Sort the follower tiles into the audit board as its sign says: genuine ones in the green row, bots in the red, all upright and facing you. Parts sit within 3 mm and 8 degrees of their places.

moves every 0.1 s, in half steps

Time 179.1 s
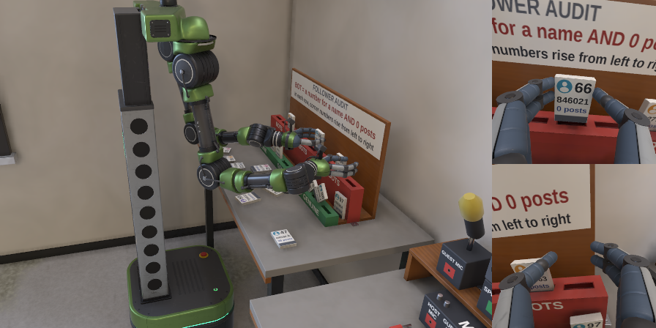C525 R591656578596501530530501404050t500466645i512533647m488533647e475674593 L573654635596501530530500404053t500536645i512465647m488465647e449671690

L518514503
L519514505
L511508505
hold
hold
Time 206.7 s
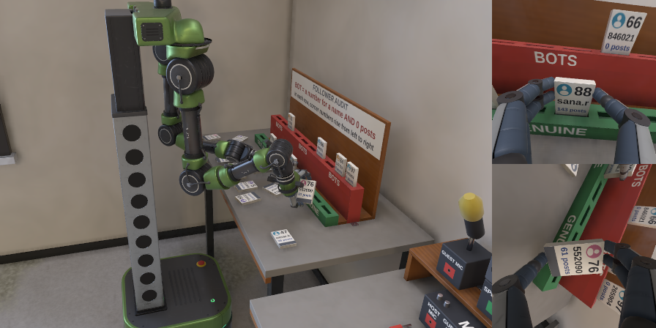C525 R554684578548563561518425563080t500453645i512549647m488549647e460676585 L550686649594515530530500405053t500536645i512465647m488465647e420676696

R483520461414454516500
R481524460415456520500
R481530460415458528500
R481536460415464535500
R483548461422470539500
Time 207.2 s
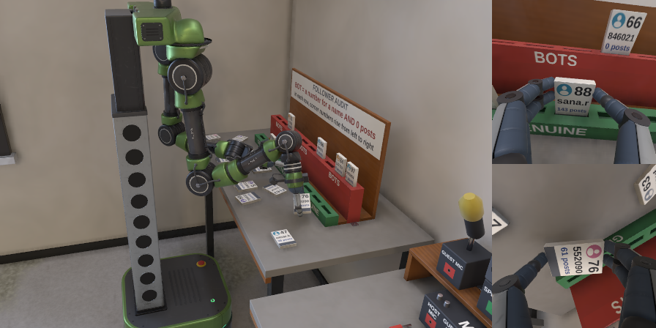C525 R550692569520595524502475597079t500453645i512549647m488549647e465676585 L550686649594515530530500405053t500536645i512465647m488465647e420676696

R484556465431478537500
R488550474453486525500
R491538485
hold
hold
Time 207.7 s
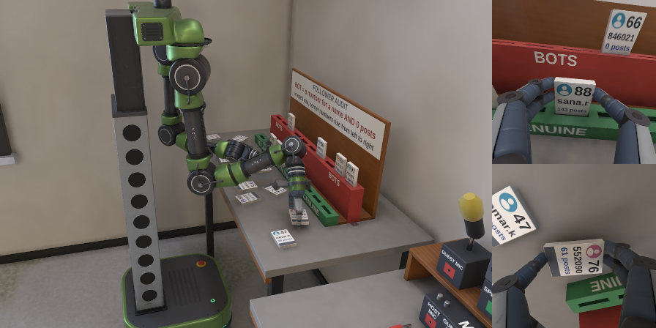C525 R548700565506600500496500600079t500453645i512549647m488549647e465676586 L550686649594515530530500405053t500536645i512465647m488465647e420676696

hold
hold
R498500501
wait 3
R498506500
R498512500
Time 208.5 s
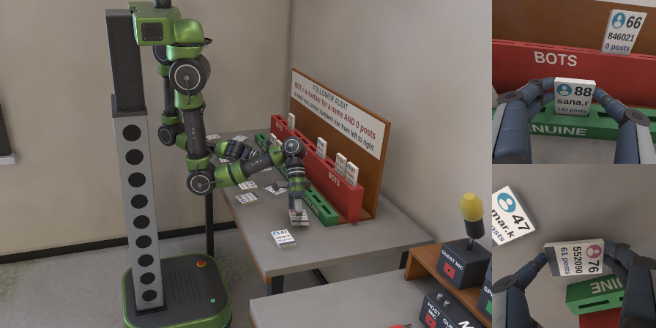C525 R548701565506600500496500600079t500453645i512549647m488549647e464676586 L550686649594515530530500405053t500536645i512465647m488465647e420676696

R498518500
R500518502
R500514502
R500510502
R498506500
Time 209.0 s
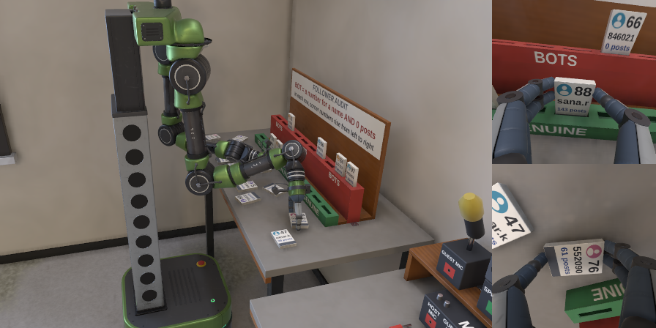C525 R548704565506600500496500600079t500453645i512549647m488549647e463676586 L550686649594515530530500405053t500536645i512465647m488465647e420676696

hold
hold
hold
Rt500507500i500494500m500494500 L498480500
R498496501t500502500i500498500m500498500 L499462494500502500500
Rt500499500i500501500m500501500 L505440464497512495500
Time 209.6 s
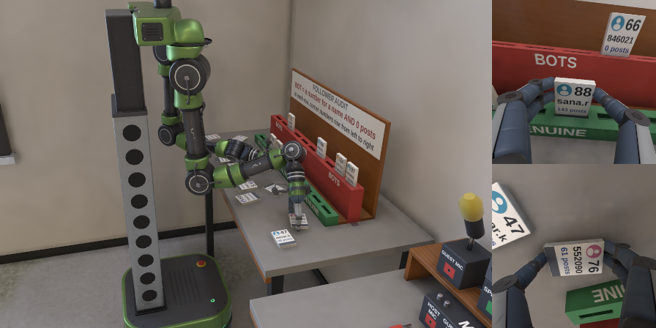C525 R548704565506600500496500600080t500452645i512549647m488549647e463676586 L550684649594515530530500405053t500536645i512465647m488465647e420676696

R498494501t500498500i500502500m500502500 L509428430494524490500
R498482500t500497500i500504500m500504500 L512426402491530485500
R498468493500502500500t500496500i500504500m500504500 L511430389488532481500
R491448461501510502500t500494500i500504500 L510432383487532478500
R480438421501520502500i500501500m500501500 L507432378483530475500
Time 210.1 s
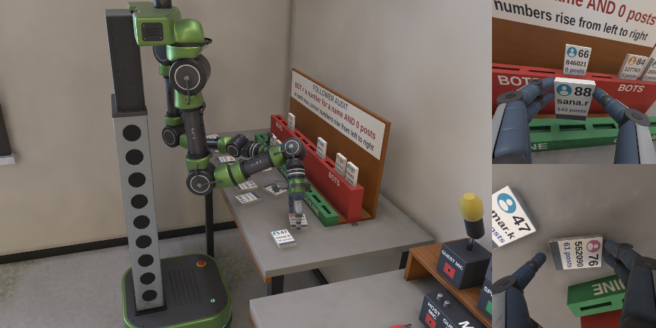C525 R548700563505600500498500600089t500447645i512554647m488554647e464676586 L553670631599507512512492401053t500536645i512465647m488465647e425676692

R470440381501528504500 L507424370479526470500
R463452357501534504500t500499500 L506420359473524467500
R460466346503538505500 L504420359471518466500
R459476341503540505500 L503424365471514468500
R457482339502540507500 L502440391475504475500
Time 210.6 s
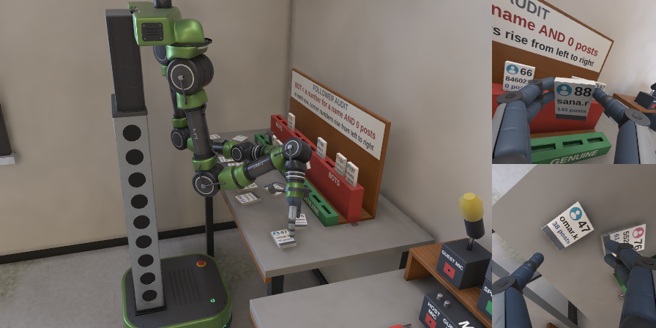C525 R542691537503600502520498598092t500445645i512554647m488554647e472675581 L555655604599486497493475403053t500536645i512465647m488465647e438675681

R458486337501540506500 L505456423480496483500
R458490337501542506500 L509474455486488490500
R456492337501542504500 L514490477492482498500
R456494337501540504500 L519508490497476505500
R456496337501540506500 L523526499503472513500
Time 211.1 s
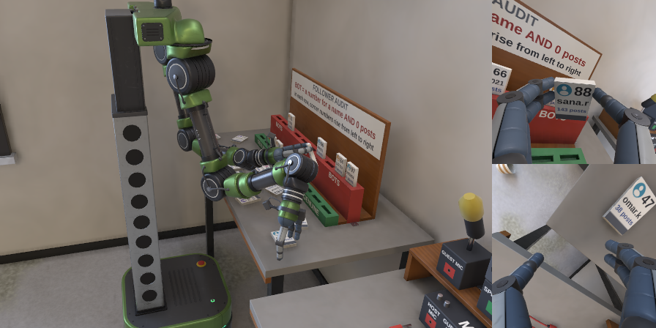C525 R534690504500600504547497588092t500445645i512554647m488554647e482671567 L558650593598480506499466406053t500536645i512465647m488465647e445671670

R458498337501540506500 L526546502509470523500
R458498337501540506500 L527566500517470533500
R458498337501540504500 L526588494525472541500
R457498339501540504500 L522604487531478549500
R460498354501538504500 L520612484533484551500
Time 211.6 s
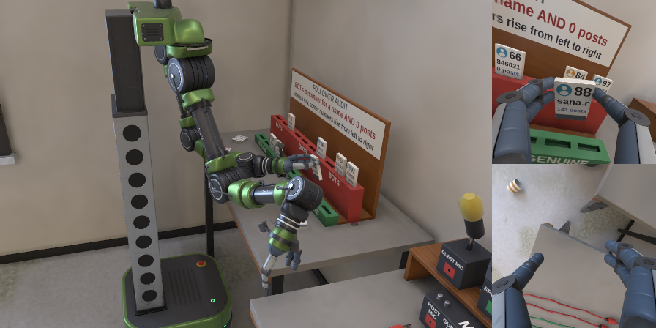C525 R526690471497600506569498572092t500445645i512554647m488554647e489660545 L563664593597498525524480405053t500536645i512465647m488465647e450668663

R465496374499532504500 L520606484531492549500
R475496411499522504500 L521582491522496534500
R483494444498514501500 L517552498
R490496473 L512524503
hold
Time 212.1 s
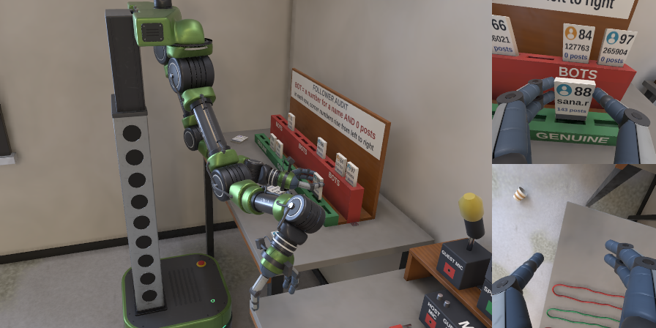C525 R522690453496600507580499561092t500445645i512554647m488554647e492650532 L567680591594515530530500405053t500536645i512465647m488465647e454665658

L501500502500500502500
R496498501500500500500
R498498501
hold
L498498501
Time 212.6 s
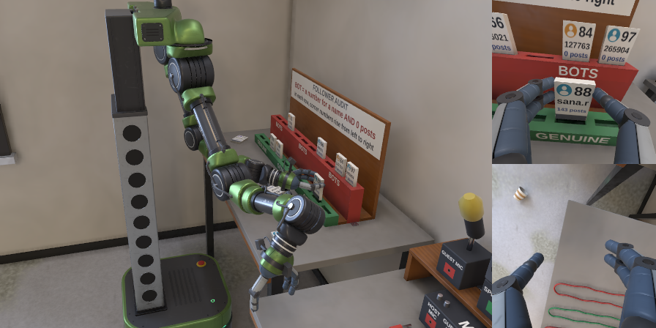C525 R521690453496600507580499560092t500445645i512554647m488554647e492650532 L568680591594516530530500405053t500536645i512465647m488465647e454665658

L496504501500502498500
L494512501
L494520501
L494524501500500498500
L496526501
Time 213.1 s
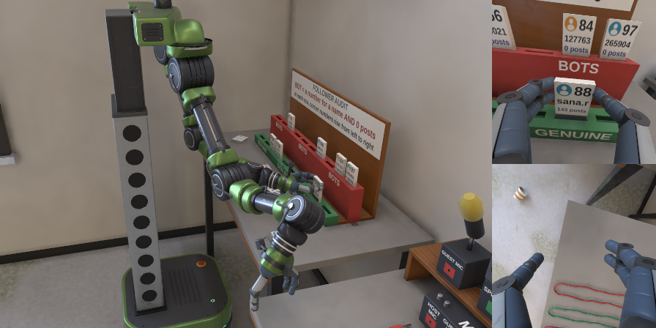C525 R521690453496600507580499560092t500445645i512554647m488554647e492650532 L567683591594515529529500404053t500536645i512465647m488465647e454665658

L498522501
L498514501
hold
hold
hold
hold
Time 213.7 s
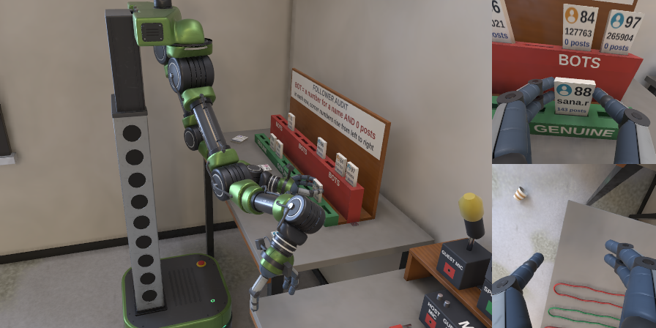C525 R521690453496600507580499560092t500445645i512554647m488554647e492650532 L567686591595515529529500404053t500536645i512465647m488465647e454665658

R494496492502502500500 L498500501t500496499i500504499m500504499
R488492483504504501500 L498502501t500499500i500501500m500501500
R474484463509508504500 L498500501t500502500i500499500m500498500
R463476448513510507500 L496498501t500503500i500497500m500497500
R456470444515512508500 L483496496t500504500i500496500m500496500
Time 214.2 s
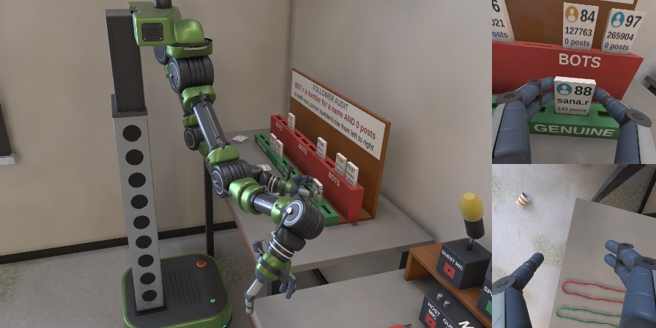C525 R518688447494599512582498557092t500445645i512554647m488554647e493645526 L567686591594515529529500404058t500538645i512463647m488463647e454665658

R455470448513512507500 L464492489498498501500t500504500i500495500m500496500
R464474462509510506500 L444490476480484514500
R473482477505506503500 L431490462463468526500i500498500
R484488490 L437492454445454538500
L450494453440446543500
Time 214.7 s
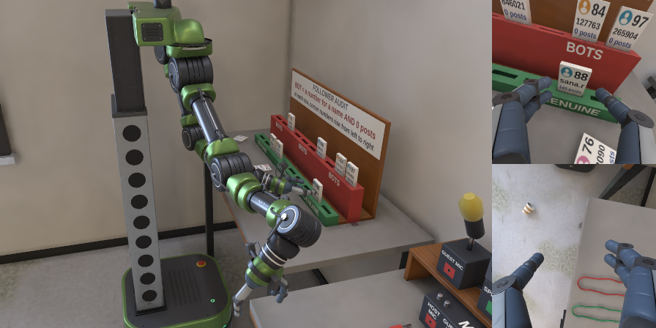C525 R512684441491598518585498552092t500445645i512554647m488554647e493635517 L557685585585535539546486412065t500541645i512459647m488460647e452663652

L465494456435444546500
R498498501 L475496461435442548500
L483496467435442548500
L487498468435442548500
L493502471435444548500
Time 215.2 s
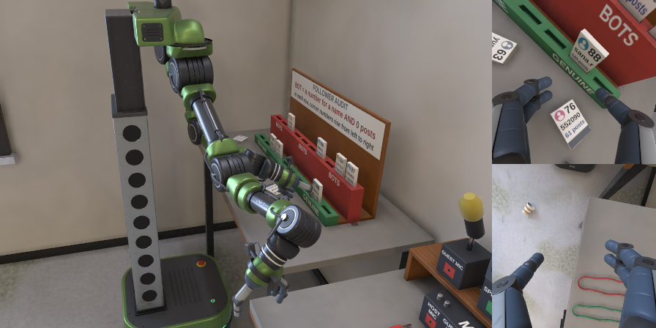C525 R512684440491598518585498552092t500445645i512554647m488554647e493635517 L552687578550576541581475447065t500542645i512459647m488460647e461650638

L495506472433444547500
L496512474433444547500
L498520475435444548500
L498534477438446544500
L497546479445452540500
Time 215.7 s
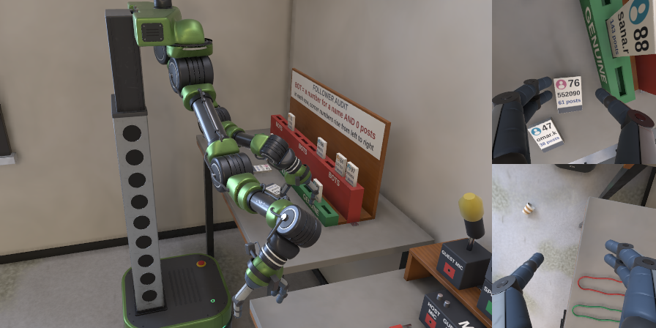C525 R512684440491598518585498552092t500445645i512554647m488554647e493635517 L551692572510599513599491491065t500542645i512459647m488460647e472639634

L497544487462466528500
L496534493478480515500
L496518499490492506500
L496510501
hold
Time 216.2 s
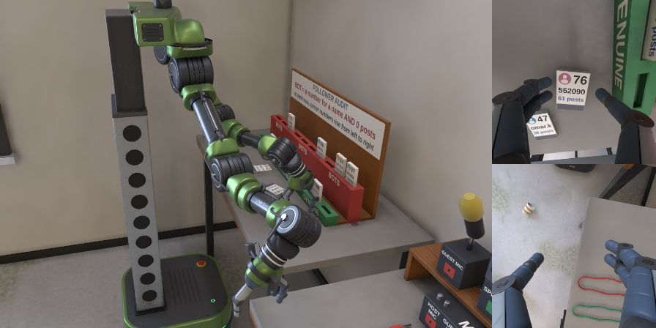C525 R512684440491598518585498552092t500445645i512554647m488554647e493635517 L551698570500600500600500504065t500542645i512459647m488460647e476637635

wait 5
R497496503
hold
hold
hold
L495510503
L491522502
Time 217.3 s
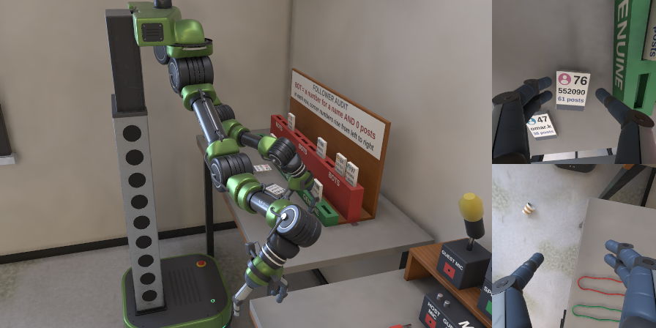C525 R512684441491598518585498552092t500445645i512554647m488554647e493635517 L551698570500600500600500503065t500542645i512459647m488460647e476637635

L491532502
L494530501
L496524501
L498516501
L498510501
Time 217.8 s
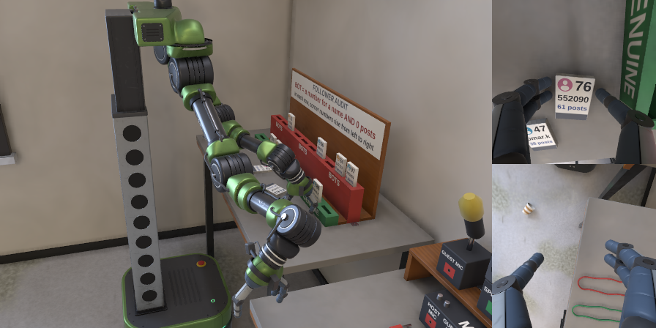C525 R512684441491598518585498552092t500445645i512554647m488554647e493635517 L550704570500600500600500503065t500542645i512459647m488460647e476637634

hold
hold
hold
hold
Lt500495500i500505500m500505500
L496498501
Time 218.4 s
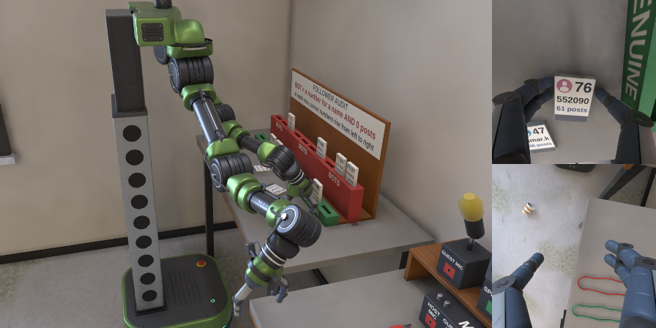C525 R512684441491598518585498552092t500445645i512554647m488554647e493635517 L550705570500600500600500503061t500540645i512461647m488461647e476636634

Lt500495500i500505500m500505500
Lt500499500i500501500m500501500
Lt500494499i500504499m500505499
Lt500487498i500510499m500510499
Lt500482496i500514498m500514498
L498494501t500484497i500513498m500513498
L497480503t500485497
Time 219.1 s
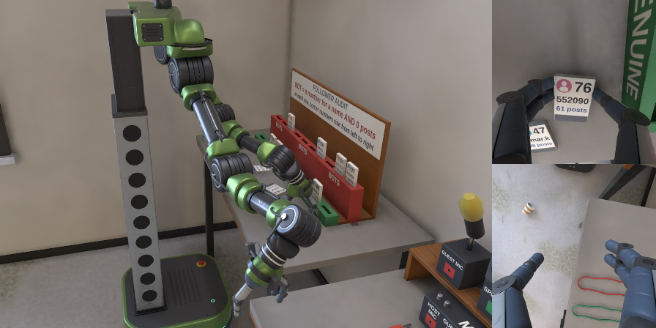C525 R512684441491598518585498552092t500445645i512554647m488554647e493635517 L550705570500600500600500503053t500535645i512465647m488465646e476636634

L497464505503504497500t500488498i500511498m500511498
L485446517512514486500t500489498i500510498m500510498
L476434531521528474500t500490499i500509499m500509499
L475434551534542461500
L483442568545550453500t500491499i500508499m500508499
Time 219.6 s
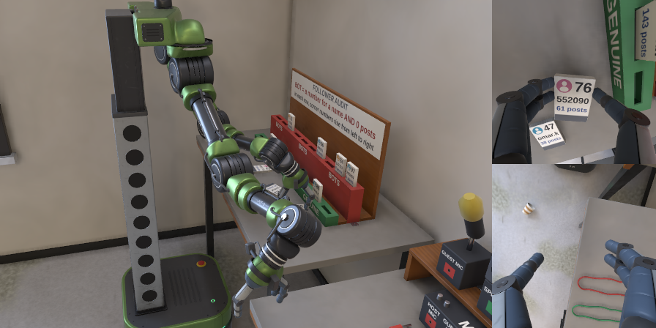C525 R512684441491598518585498552092t500445645i512554647m488554647e493635517 L548695573512599508599489491053t500535645i512465647m488465647e469645638

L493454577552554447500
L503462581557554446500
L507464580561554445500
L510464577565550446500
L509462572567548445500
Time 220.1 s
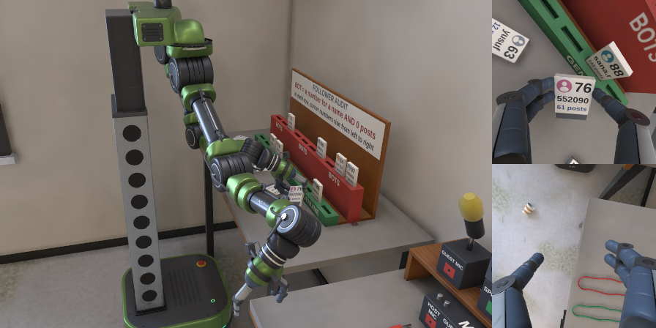C525 R512684441491598518585498552092t500445645i512554647m488554647e493635517 L549687589552579531579468448053t500535645i512465647m488465647e456661650

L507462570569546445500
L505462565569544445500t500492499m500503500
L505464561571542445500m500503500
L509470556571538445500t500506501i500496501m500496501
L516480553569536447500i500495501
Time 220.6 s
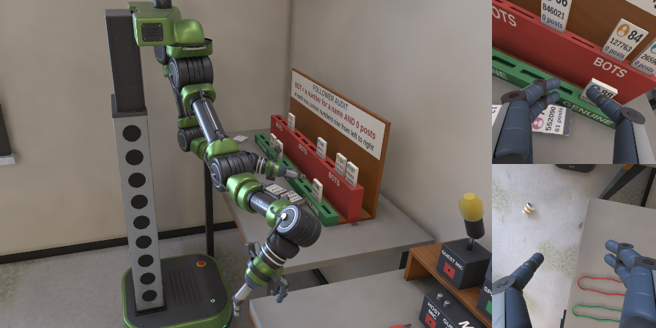C525 R512684441491598518585498552092t500445645i512554647m488554647e493635517 L552679602585536538547478415039t500528645i512472646m488471646e445670665

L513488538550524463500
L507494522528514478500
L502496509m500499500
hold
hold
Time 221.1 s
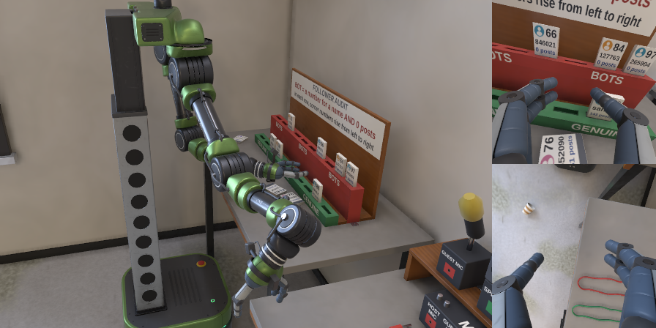C525 R512684441491598518585498552092t500445645i512554647m488554647e493635517 L554677607593513534535491407049t500534645i512467647m488467647e442672672

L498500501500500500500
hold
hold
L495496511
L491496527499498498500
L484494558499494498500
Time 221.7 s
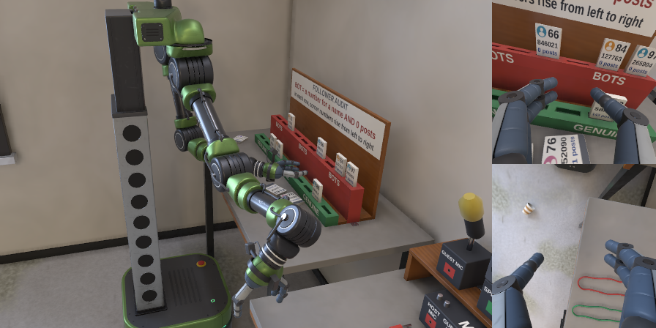C525 R512684441491598518585498552092t500445645i512554647m488554647e493635517 L554677609593512534535491407049t500534645i512467647m488467647e441673673

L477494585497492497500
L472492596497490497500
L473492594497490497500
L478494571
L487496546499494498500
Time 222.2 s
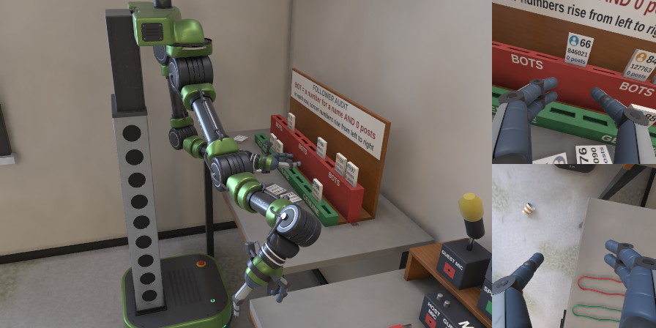C525 R512684441491598518585498552092t500445645i512554647m488554647e493635517 L550676625591512539540488409049t500534645i512467647m488467647e433675683

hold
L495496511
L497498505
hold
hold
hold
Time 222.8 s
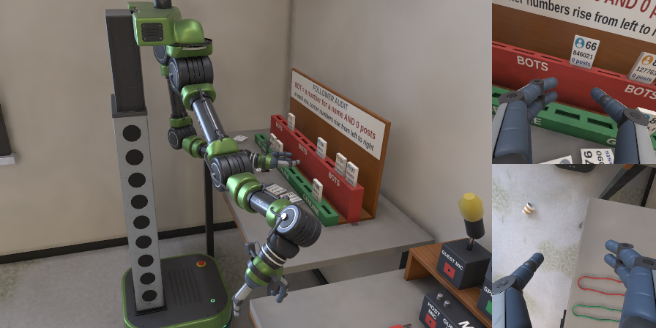C525 R512684441491598518585498552092t500445645i512554647m488554647e493635517 L549676627591511540541488410049t500534645i512467647m488467647e432675685

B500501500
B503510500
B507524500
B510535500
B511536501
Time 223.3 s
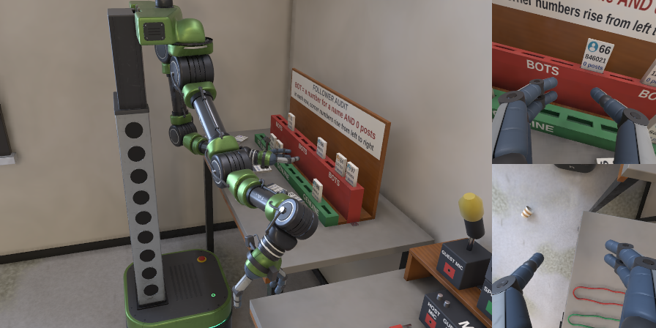C525 R512684452491598518585498552092t500445645i512554647m488554647e492635526 L549676638591511540541488410049t500534645i512467647m488467647e432676694

B508528501
hold
hold
hold
hold
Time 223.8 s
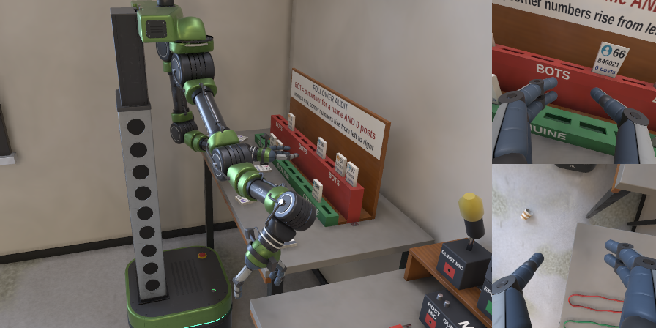C525 R512685456491598519585498552092t500445645i512554647m488554647e493634533 L549676642591511540541488410049t500534645i512467647m488467647e432675701

hold
hold
hold
hold
hold
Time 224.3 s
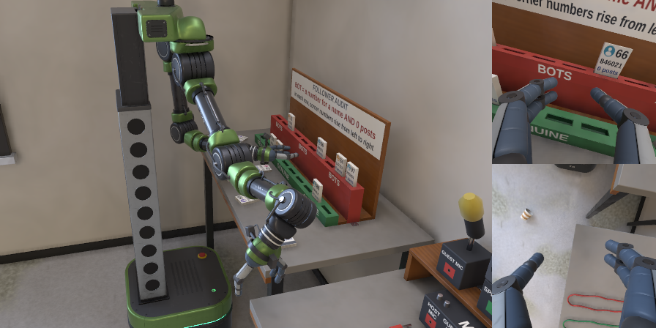C525 R512684457491598518585498553092t500445645i512554647m488554647e493635533 L549676644591511540541488410049t500534645i512467647m488467647e432675701

hold
hold
hold
hold
R501498504t500501500m500499500 L497498503t500499500i500501500m500501500
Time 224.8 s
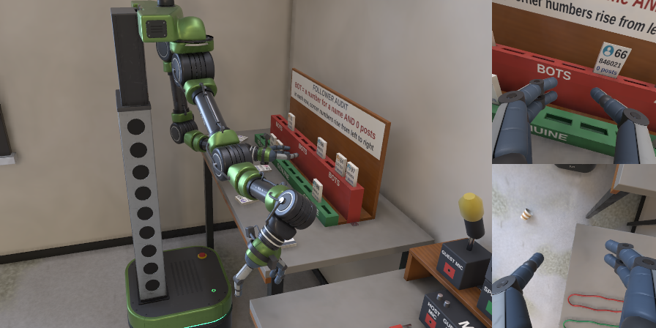C525 R512684457491598518585498553092t500445645i512554647m488554647e493635533 L549676644591511540541488410049t500534645i512467647m488467647e432675701

R516504512497500495500t500510500i500491500m500491500 L494494517497498497500t500491500i500509500m500509500
R538512528495500488500t500512500i500488500m500488500 L488488540493496496500t500488500i500512500m500512500
R570524557487504478500t500511500i500488500m500489500 L481478578482492491500t500488500i500512500m500512500
R599536582481506468500i500496500m500495500 L476468614470492486500t500489500i500512500m500512500
R617542603475512459500i500498500m500497500 L478462639459496484500t500494499i500504499m500505499
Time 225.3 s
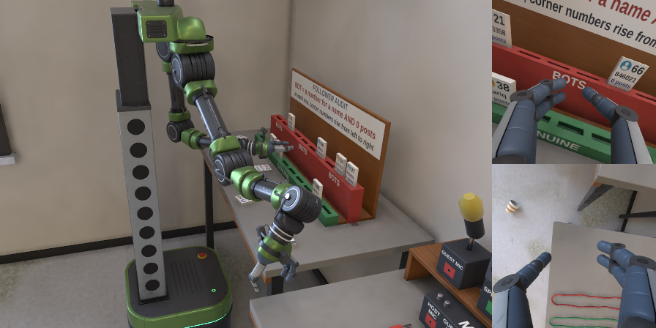C525 R524688466503599511585492551068t500457645i512543647m488542647e493642540 L546673656590512542544476413021t500519646i512481647m488482647e427676706

R621542619474518454500t500507500i500495500m500495500 L481460650449504483500t500497500i500503500m500503500
R616534630475524451500t500513498i500489499m500490499 L487464653441510489500t500495499i500504499m500504499
R608526638476530447500t500499500i500499500m500499500 L486468655440516493500t500489496i500509497m500509497
R600514646481534446500t500495500m500503500 L486468655443514498500t500499500i500501500m500501500
R589504654485538445500t500493501 L484468655448510502500t500495498i500504499m500504499
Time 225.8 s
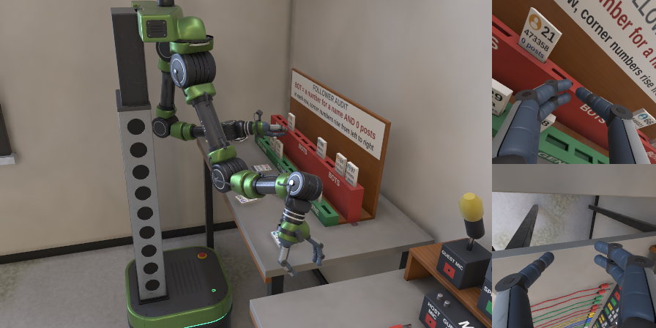C525 R548694491537592490587470538063t500460645i512539647m488539647e490661564 L544666687593521529535442427008t500512644i512487645m488487645e408674716

R577492661491540446500 L483466652454504503500t500505503i500497502m500497502
R566486667497542448500m500501500 L483464652458500502500t500504502
R554478672503544447500 L485464653463494501500
R541476675507546448500 L487466653465492501500
R528474678513546450500 L490470654467490502500
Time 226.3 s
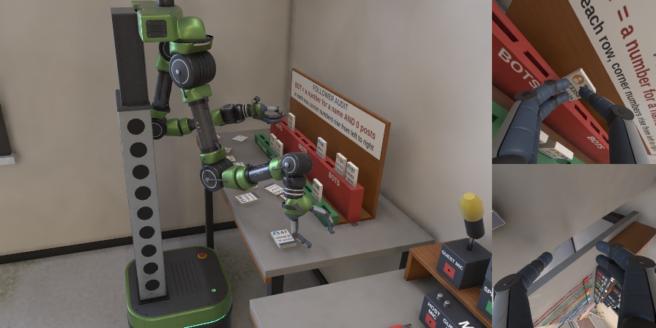C525 R561691525561574473579440513065t500458646i512541647m488541646e478672587 L542660717593529522537424446013t500516646i512485647m488486647e399672707

R515472679518548453500 L490476656468488504500
R501474679523548456500 L492486657468488506500
R488476680528548462500 L494494657467488508500
R476482680533548467500 L500502659466490512500
R468488678538548472500 L504510658465492518500
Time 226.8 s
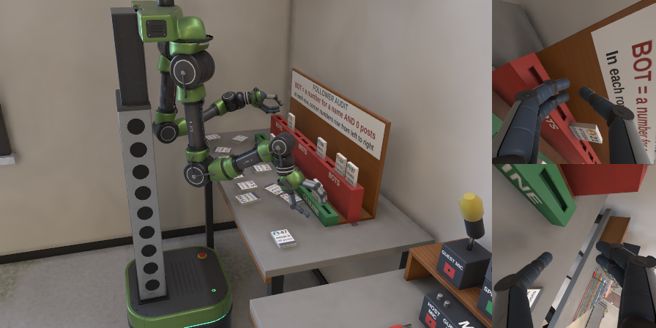C525 R561686560569561461558421478065t500458646i512541647m488541646e461676601 L542658748590539520544417467014t500516646i512485647m488486647e410675701

R458494675540546479500 L511522655459496523500
R449500673543546484500 L518534653454498528500
R439506670544544490500 L530546645446502534500
R431510668545542495500 L543556634440504541500
R426514665544540498500 L558564613437508548500
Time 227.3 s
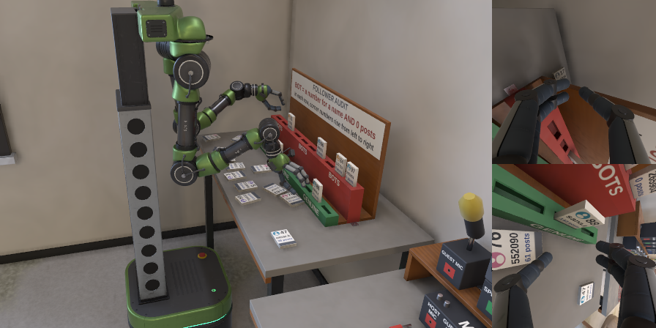C525 R550686594562567458538428441065t500458646i512541647m488541646e447675603 L548667776579562502562422494014t500516646i512485647m488485647e433675716

R423518662545538503500 L571568594434508551500
R416522656543536509500 L582568570437508554500
R412522653542534515500 L586566550441506553500
R407524650543532519500 L586560536448504553500
R404524647542530523500 L580556526454504550500
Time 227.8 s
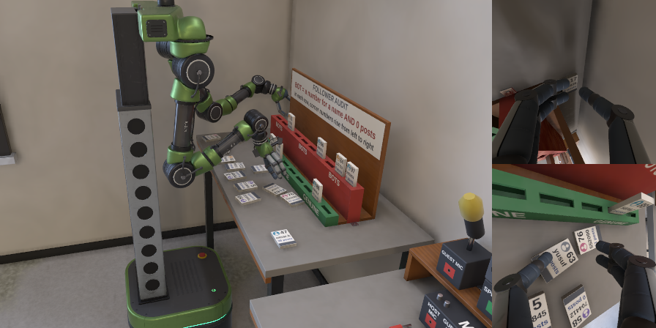C525 R533691626547581466524451416065t500458646i512541647m488541646e442674596 L564682789552579468586451518014t500516646i512485647m488485647e457664741

R398522644540526529500 L571548522461502548500
R396520643537522532500 L558542514466500545500
R395516641536518536500 L547534495473498541500
R393514640535512540500 L538528470480498532500
R391508638535506542500 L538522429488498522500
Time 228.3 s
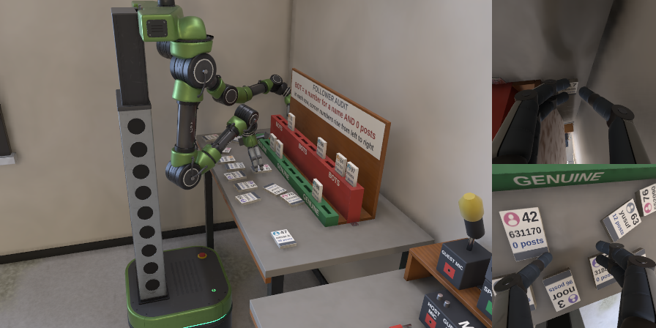C525 R512694654523596483520478405065t500458646i512541647m488541646e446675592 L574690788529582450595482525014t500516646i512485647m488485647e476646754

R394504634533500543500 L539516394
R406502619529496540500 L537512385
R426504599522494534500 L529510398
R453510565515496522500 L520506427
R477516535 L512502453
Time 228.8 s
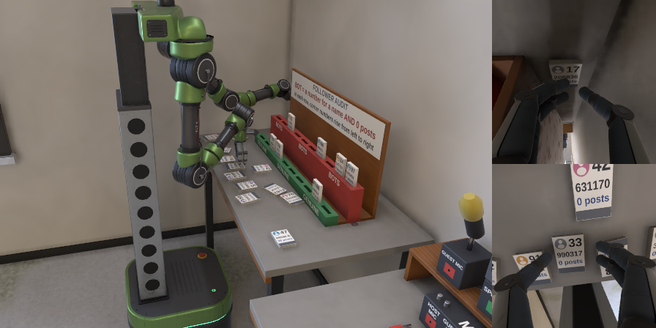C525 R496696675501600498524498403065t500458646i512541647m488541646e452676596 L581693770526582449596486525014t500516646i512485647m488485647e478650745

R490514514505498505500
L501498488
hold
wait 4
R500500498 L499498498
R501500496 L499498496
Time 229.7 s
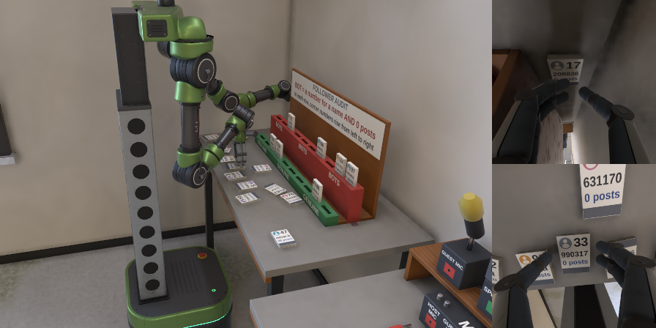C525 R495697676500600500525500403065t500458646i512541647m488541646e452676596 L581693768526582449596485525014t500516646i512485647m488485647e478651744

hold
hold
hold
hold
R500514498 L503510495500502500500
R500528500500502498500 L508524492
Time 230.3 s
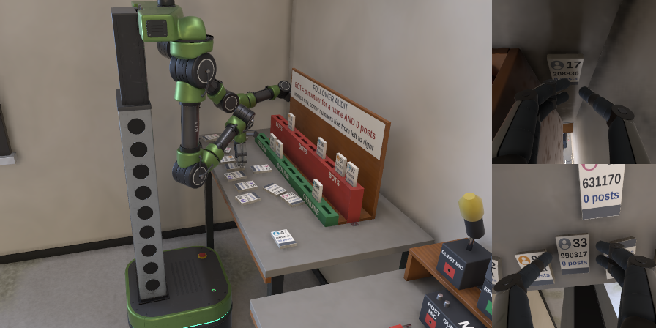C525 R495698676500600500525500403065t500458646i512541647m488541646e452676596 L581693767526582449596485525014t500516646i512485647m488485647e478651743

R500538500 L508532492
R499536498 L503532495
R499528498 L500526498
R499520498 L498520500500500498500
R498512500
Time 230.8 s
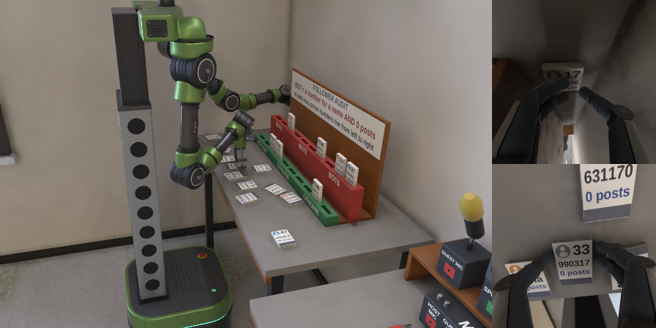C525 R496704676500600500524500403065t500458646i512541647m488541646e450675593 L583699767526582449596485524014t500516646i512485647m488485647e479650744

hold
hold
hold
L497500505
L494500517
L491500529
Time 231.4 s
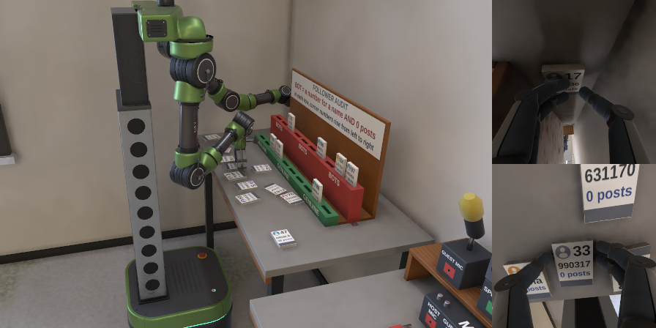C525 R496705676501600500524500403065t500458646i512541647m488541646e450675593 L582700767526582449596485524013t500516646i512486646m488485647e479650744

Rt500499500 L486500540
R499502498 L482500547i500498501
L480500557
L478500565
L476500570i500497501
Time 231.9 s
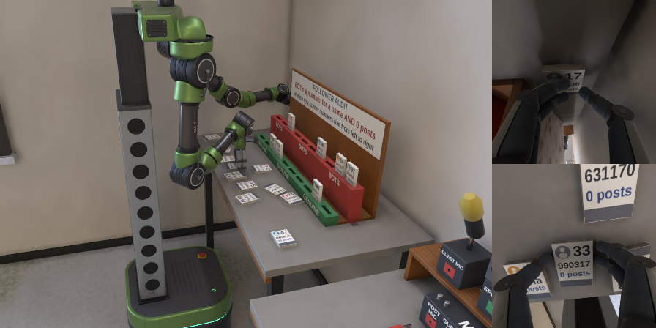C525 R496705676501600500524500403065t500458645i512541647m488541646e450675593 L579700777526582449596485524013t500516646i512486646m488485647e479647750

L475500576
L474500580
L469498577i500496502
Ri500501500 L458500570
Rm500500501 L444500550i500496502
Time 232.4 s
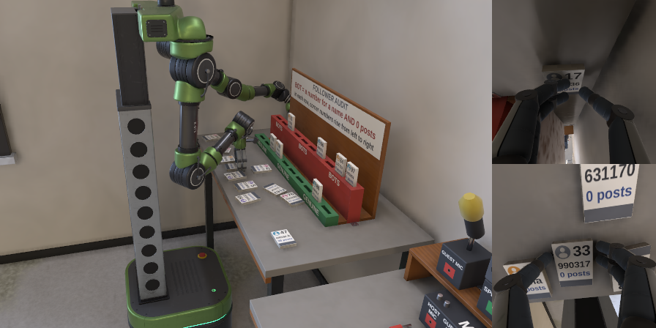C525 R496705676501600500524500403065t500458645i512541647m488541646e450675593 L574700792526582449596485524013t500516646i512486646m488485647e480638759

L432500524
L425500502
L425500486
L429500478i500495502
L435500478
